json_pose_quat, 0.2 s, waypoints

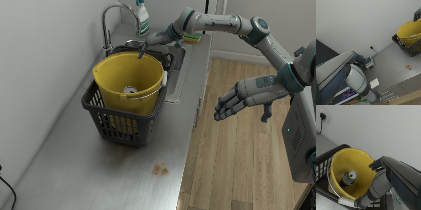R 656 -210 359, 10 -4 -99, 98 -19 11, 93, tips 15 -10 122, 22 103 119, 4 105 123, -13 105 119, -29 101 99. L 392 250 549, 13 0 -99, -99 0 -13, 93, tips 15 10 122, 21 -103 119, 4 -105 123, -13 -106 119, -28 -102 98. Camera 537 826 1100, 7 -72 -69, -99 -10 1
{"right": {"position": [0.656, -0.210, 0.359], "rotation": [0.048, 0.772, 0.633, 0.028], "gripper": 0.093, "thumb": [0.015, -0.010, 0.122], "index": [0.022, 0.103, 0.119], "middle": [0.004, 0.105, 0.123], "ring": [-0.013, 0.105, 0.119], "little": [-0.029, 0.101, 0.099]}, "left": {"position": [0.392, 0.250, 0.549], "rotation": [0.046, -0.706, 0.705, -0.046], "gripper": 0.093, "thumb": [0.015, 0.010, 0.122], "index": [0.021, -0.103, 0.119], "middle": [0.004, -0.105, 0.123], "ring": [-0.013, -0.106, 0.119], "little": [-0.028, -0.102, 0.098]}}

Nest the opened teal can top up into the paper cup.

{"right": {"position": [0.564, -0.218, 0.382], "rotation": [0.057, 0.770, 0.634, 0.045], "index": [0.021, 0.103, 0.119], "ring": [-0.013, 0.106, 0.119], "little": [-0.029, 0.101, 0.098]}, "left": {"position": [0.393, 0.250, 0.549], "rotation": [0.047, -0.706, 0.705, -0.046]}}
